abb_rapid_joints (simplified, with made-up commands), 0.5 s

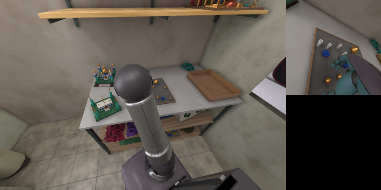R joints -16 25 -32 107 -17 21 48, 553 -133 891, 0 1 -100, 73 -69 0, 66, tips 15 6 125, 23 87 126, 6 87 126, -10 40 66, -21 39 60. Torso joints 577. Base. Camera 14 115 1466, 62 -33 -71, -47 -88 0
MoveAbsJ [-16.2,25.0,-32.0,106.7,-17.3,20.8,48.5], v10, fine, tool0;
g_MoveTo 65.8;
Set_thumb [14.8,6.2,124.6];
Set_index [23.3,86.8,125.8];
Set_middle [5.9,87.2,125.7];
Set_ring [-9.7,40.4,65.8];
Set_little [-21.5,39.5,59.6];
Set_torso [577.3];
Set_base [0.0,0.0,0.0];

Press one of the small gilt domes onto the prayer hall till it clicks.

MoveAbsJ [-14.5,26.9,-32.3,107.1,-17.1,18.6,48.2], v50, fine, tool0;
g_MoveTo 65.9;
Set_thumb [14.8,6.1,124.6];
Set_index [23.3,86.6,125.8];
Set_middle [5.9,87.7,125.6];
Set_little [-21.8,39.6,59.1];
Set_base [0.0,0.2,0.0];
